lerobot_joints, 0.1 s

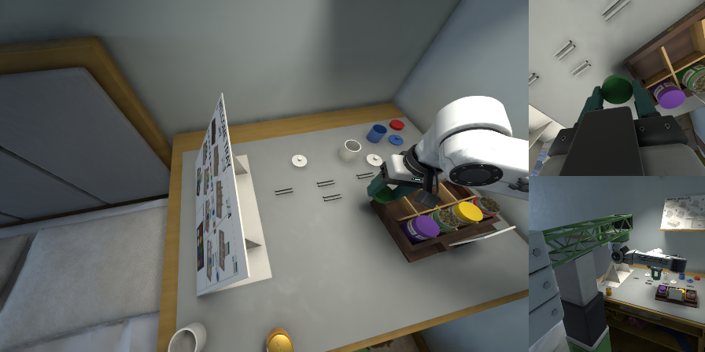R joints 90 85 -106 140 75 -83 73, 652 -174 123, 0 1 -100, -37 -93 -1, 54. Torso joints 435. Base. Head -12 58. Camera 510 181 542, 52 -11 -85, -21 -98 0
{"j1.pos": 89.6, "j2.pos": 84.7, "j3.pos": -105.7, "j4.pos": 139.6, "j5.pos": 74.7, "j6.pos": -83.5, "j7.pos": 73.3, "grip.pos": 57, "t1.pos": 435.5, "forward.pos": 0.0, "left.pos": 0.0, "turn_left.pos": 0.0, "pan.pos": -11.9, "tilt.pos": 58.0}

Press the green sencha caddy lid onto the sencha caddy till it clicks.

{"j1.pos": 97.4, "j2.pos": 86.9, "j3.pos": -104.8, "j4.pos": 139.7, "j5.pos": 76.8, "j6.pos": -82.9, "j7.pos": 68.8, "grip.pos": 43, "t1.pos": 435.9, "forward.pos": 0.0, "left.pos": 0.0, "turn_left.pos": 0.0, "pan.pos": -12.0, "tilt.pos": 58.0}
